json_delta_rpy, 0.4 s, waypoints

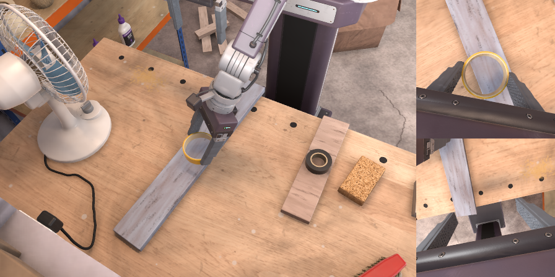R 396 -92 247, 0 0 -100, 0 -100 0, 110. L 597 9 84, 33 -26 -91, -63 -78 0, 80. Camera 960 320 840, -43 -34 -84, -50 86 -9

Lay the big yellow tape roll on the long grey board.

{"right": {"position": {"x": -0.2, "y": 0.4, "z": 0.2}}, "left": {"position": {"x": -12.3, "y": -24.5, "z": -37.3}, "rotation": {"roll": -0.1, "pitch": 0.1, "yaw": -4.8}, "grip": 0.63}}
